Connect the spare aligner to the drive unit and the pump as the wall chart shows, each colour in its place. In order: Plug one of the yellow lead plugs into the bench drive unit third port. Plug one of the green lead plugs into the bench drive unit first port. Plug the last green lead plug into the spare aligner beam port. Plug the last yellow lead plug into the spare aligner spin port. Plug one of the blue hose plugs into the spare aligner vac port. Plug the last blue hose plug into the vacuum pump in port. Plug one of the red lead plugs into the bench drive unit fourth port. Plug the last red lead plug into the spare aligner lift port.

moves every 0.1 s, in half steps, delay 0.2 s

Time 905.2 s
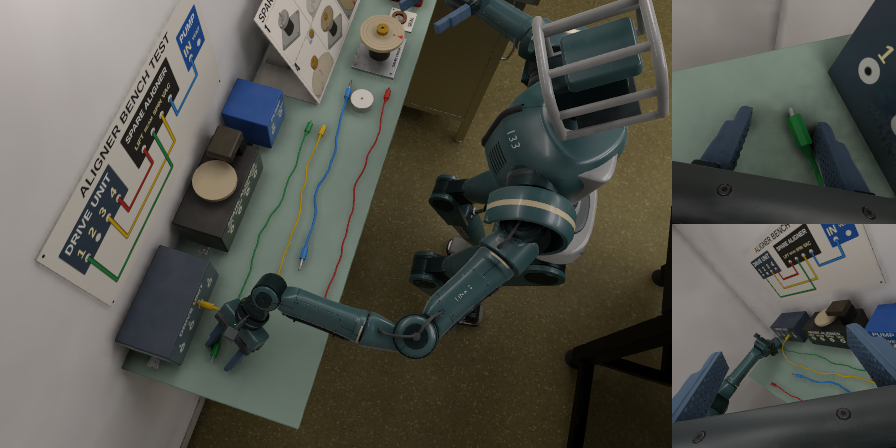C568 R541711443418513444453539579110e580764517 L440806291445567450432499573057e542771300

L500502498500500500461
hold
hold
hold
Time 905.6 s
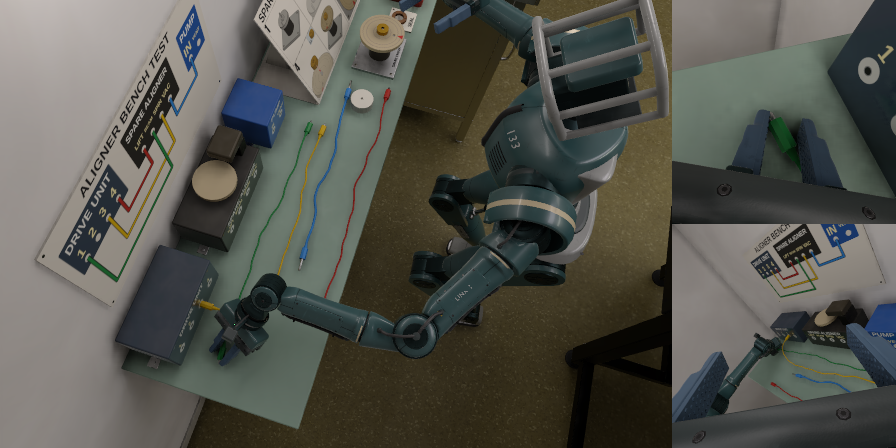C568 R541711443418513444453539579110e580764517 L440806291446567450432499573021e542771300

hold
hold
L500502500500500500510
L500502500500500500507
hold
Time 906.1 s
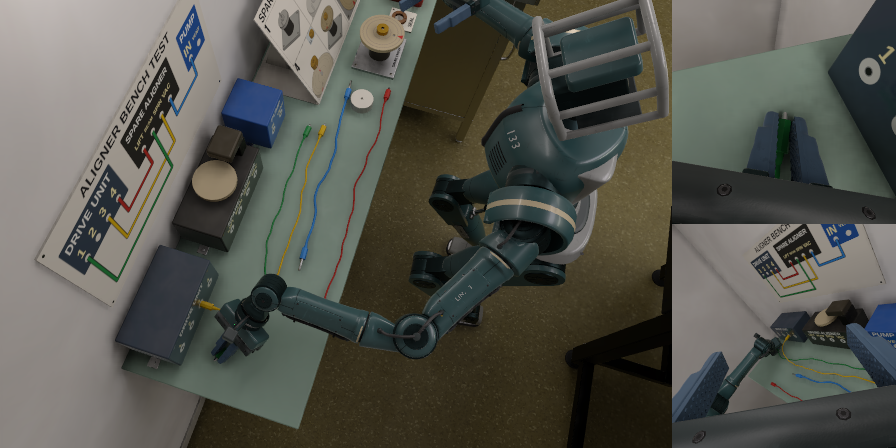C568 R541711443418513444453539579110e580764517 L440806291446567450432499573013e542771300

hold
L500502502
L502500504
L504500508
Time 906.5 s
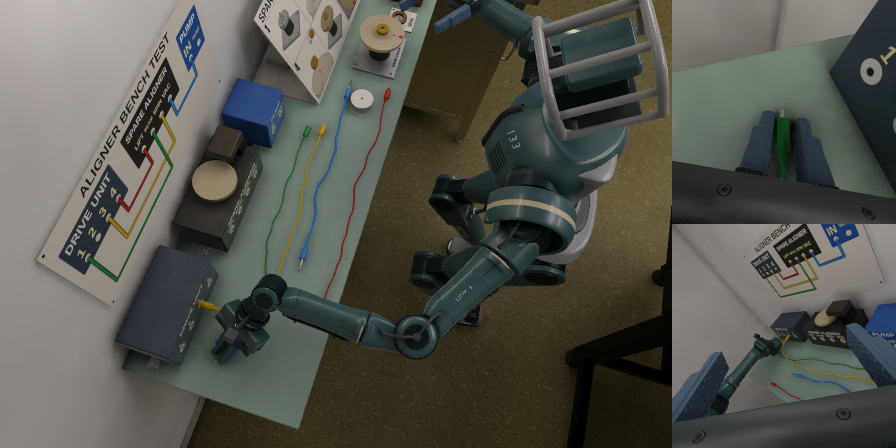C568 R542711443418513444453539579110e580764517 L440806291446567450432499573020e542771300

L506502508
L506502506
hold
L500502502500500498500
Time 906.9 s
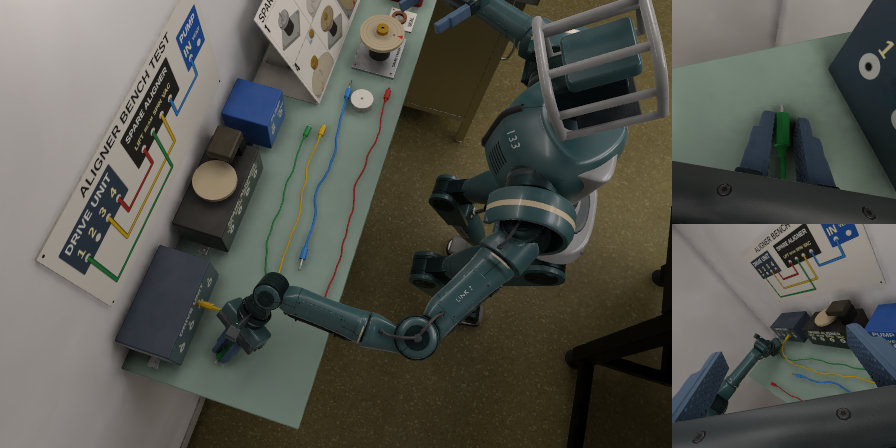C568 R541711443418513444453539579110e580764517 L441806292445567450432499573020e543771299

hold
L500502500500500500480
hold
hold
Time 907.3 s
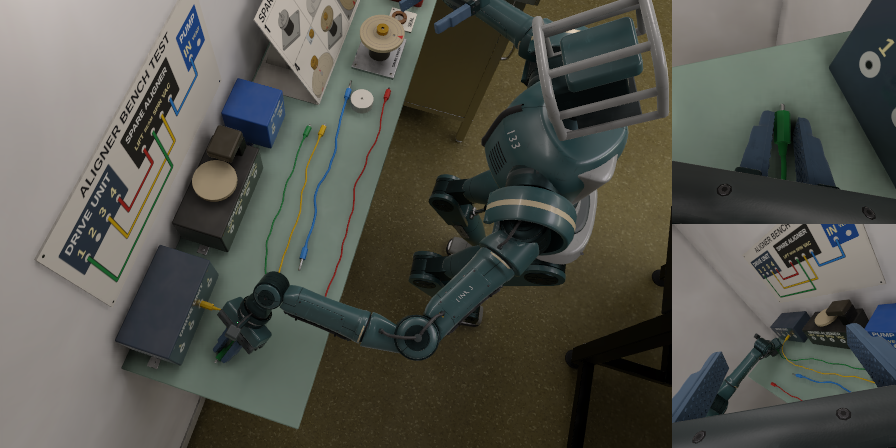C568 R541711443418513444453539579110e580764517 L442806292446567449432500573020e543771299

hold
hold
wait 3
L510482500
L518458500
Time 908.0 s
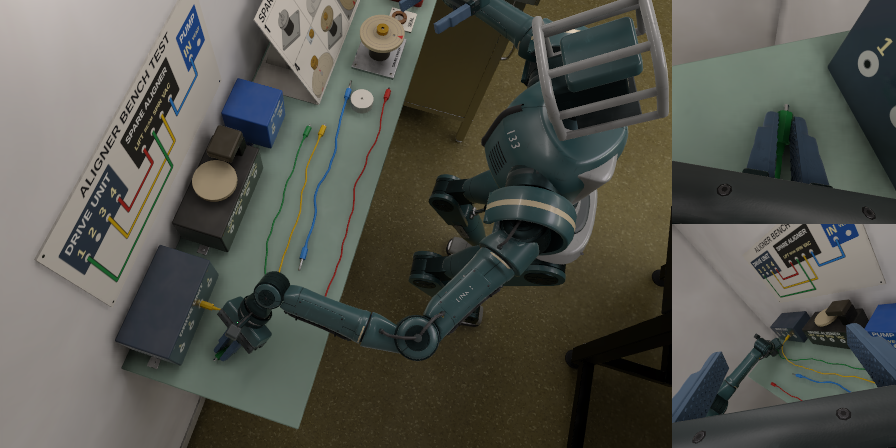C568 R541711443418513444453539579110e580764517 L441806292445567450432499573013e543771299

L520434500500508500500
L518428502500518500500
L504450498500528500500
L490478498500534498500
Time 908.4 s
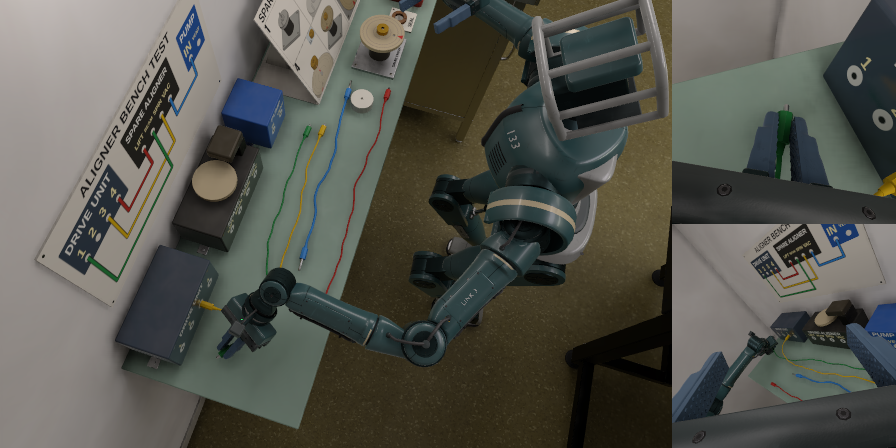C568 R541711443418513444453539579110e580764517 L445797292444567452435500576013e545768296

L482494498500536500500
L482494496500536500500
L482494496502538500500
L482494498502538500500
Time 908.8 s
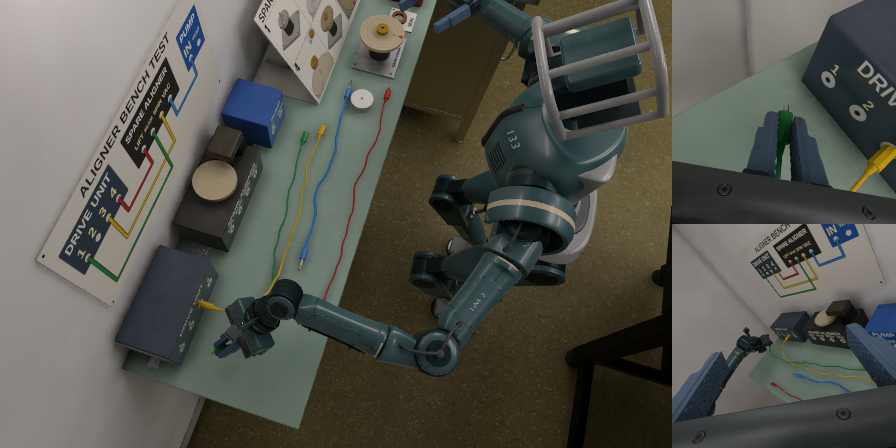C568 R541711443418513444453539579110e580764517 L443792292434567467456500590013e550765291

L484494498500536500500
L484494498500536500500
L484494498500536500500
L484494498500536500500
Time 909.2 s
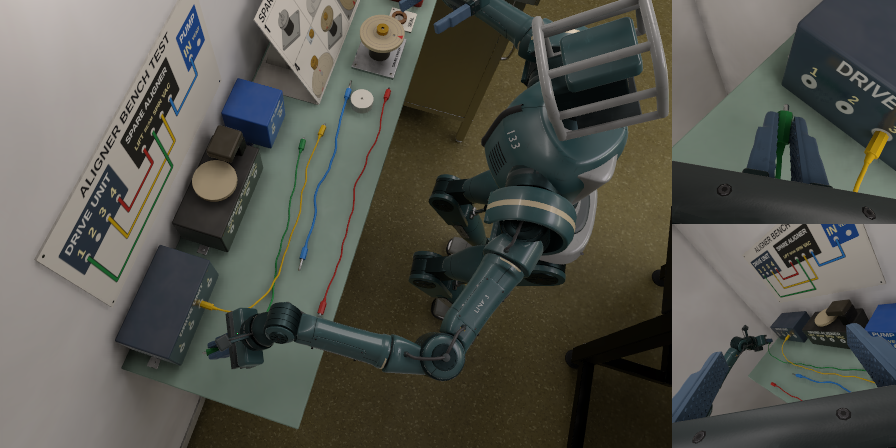C568 R541711443418513444453539579110e580764517 L439790291427567487482500598013e552764290

L484494498500536500500
L484496498500536500500
L482504498500536500500
L480516502500532502500
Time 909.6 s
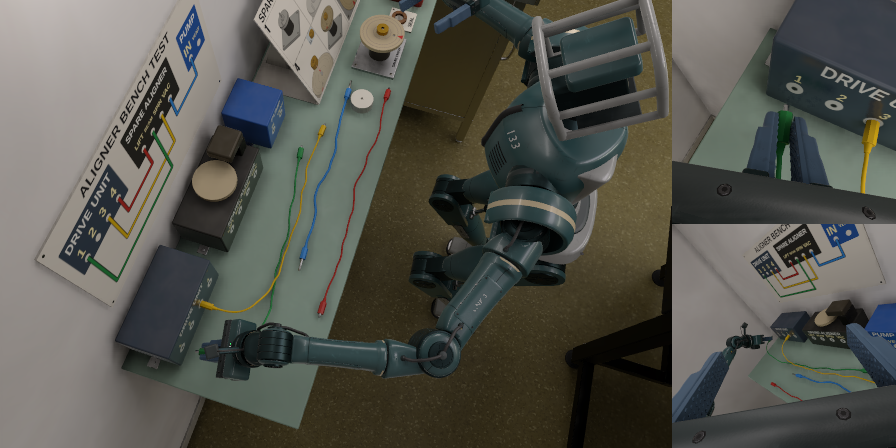C568 R541711443418513444453539579110e580764517 L436789291427567507509500600013e550765291

L480530504498520502500
L482536504498508500500
L488524504
L496510502
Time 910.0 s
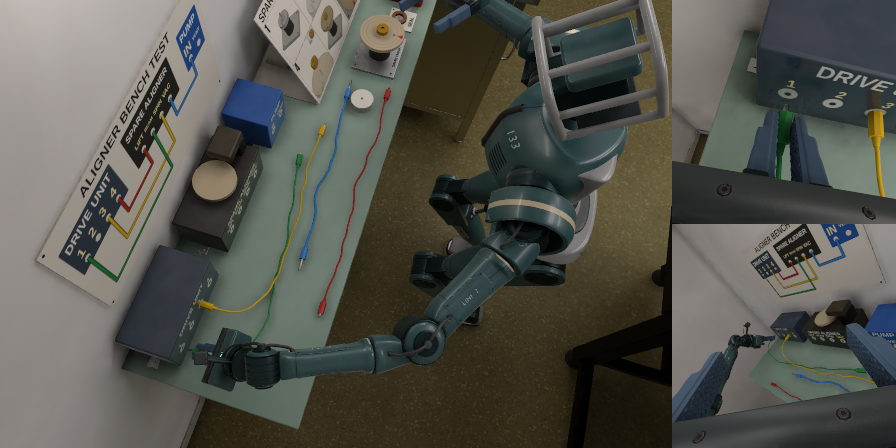C568 R541711443418513444453539579110e580764517 L432793291429567520528500596013e543766297

hold
hold
L500500500
L494498500
L490496502
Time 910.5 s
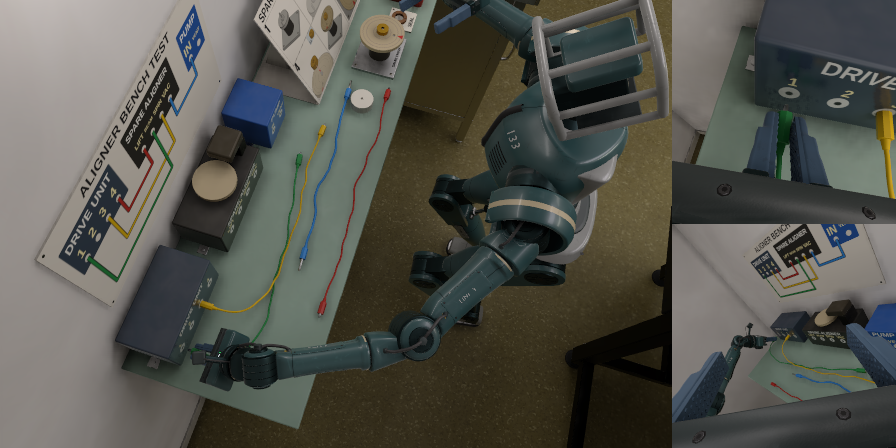C568 R541711443418513444453539579110e580764517 L431795291429567520528500596013e542767300

L488498504500502500500
L490498502
L488498504
L488498504
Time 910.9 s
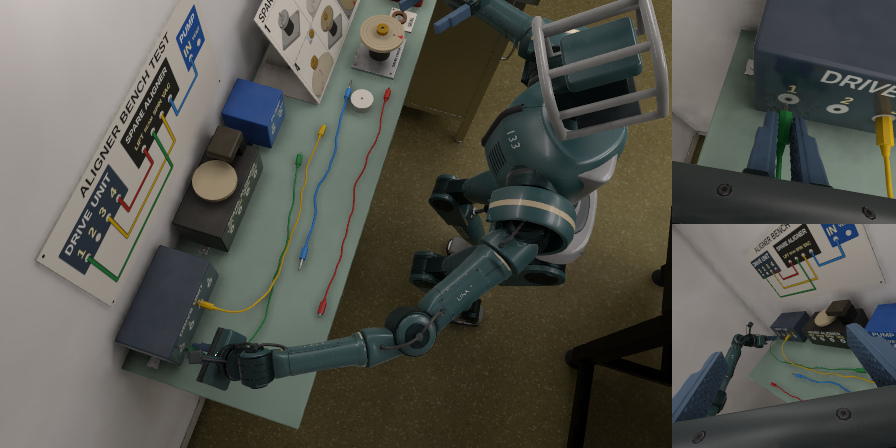C568 R541711443418513444453539579110e580764517 L429795292429567521528500596013e539766302

L488500504
L486496502
L484496502
L482494502
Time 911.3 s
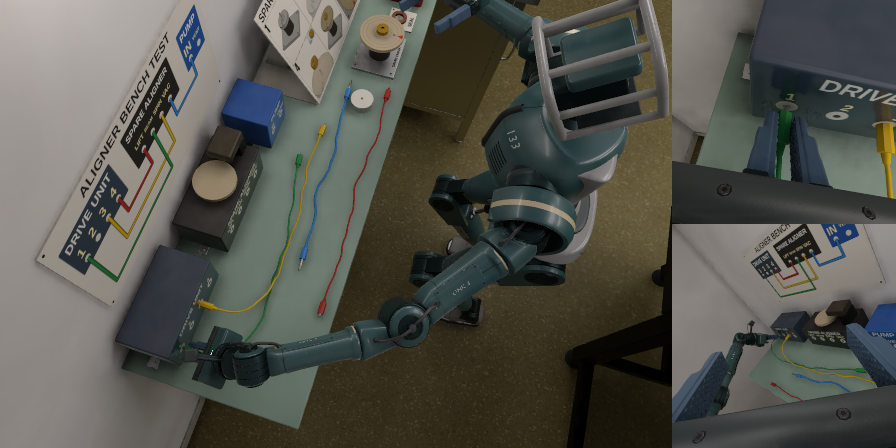C568 R541711443418513444453539579110e580764517 L427795292430568522529500596013e536764306

L480494502
L478494504
L480494504
L484494504
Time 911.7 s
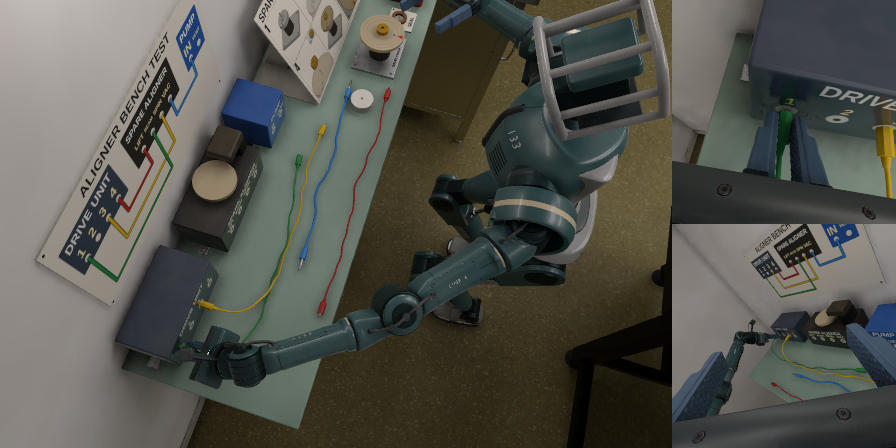C568 R542711443418513444453539579110e580764517 L426795293431569522530499595013e532761312

hold
hold
L492496498
L502496496
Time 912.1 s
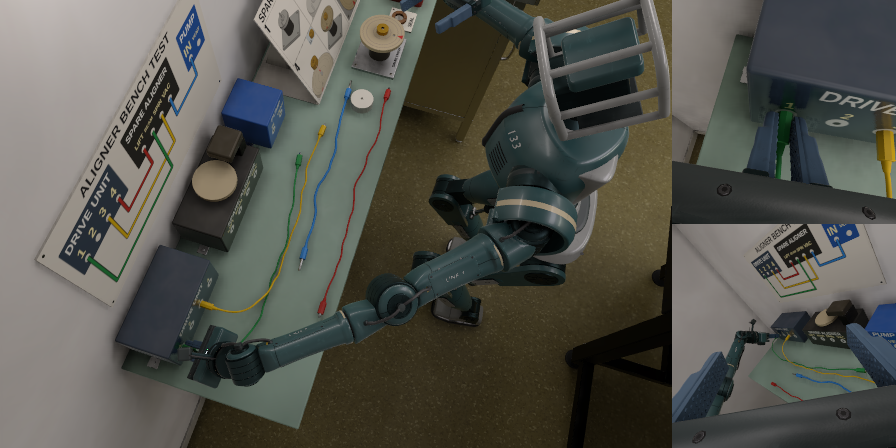C568 R542710443418513444453539579110e580764517 L426796293431569522529499596013e530759315

L504496496
L504496498
hold
hold
